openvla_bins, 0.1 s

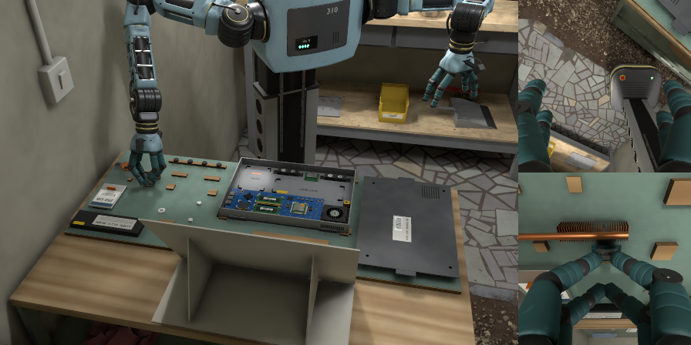R -317 18 1450, -6 97 26, 97 11 -20, 7, tips 18 -10 132, 19 13 132, -19 6 130, -19 -5 130. L 529 -214 1424, 3 80 60, -93 24 -27, 112, tips 19 66 131, 19 -66 131, -19 -66 131, -19 66 131. Base. Camera 925, -3 -80 -60

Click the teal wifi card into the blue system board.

128 128 128 128 128 128 0 128 128 128 128 128 128 128 128 128 128 128 128 128 128 128 128 128 128 255 128 128 128 128 128 128 128 128 128 128 128 128 128 128 128
